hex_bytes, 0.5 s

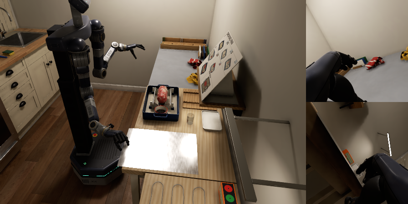R -166 973 918, 52 58 -62, 68 -72 -10, 37, tips 15 10 125, 15 82 126, 6 43 74, -10 40 66, -21 39 60. L -116 785 1906, 68 73 6, -68 66 -32, 96, tips 15 9 124, 21 -103 125, 4 -104 125, -12 -104 122, -27 -102 104. Base. Camera 961, 1 57 82, 100 -1 0

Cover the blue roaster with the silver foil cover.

8148598097607F0853C287FF88A800800778801800800800800800800800800800800800800800800800000800800800800800800800800800800800800800800800800800800
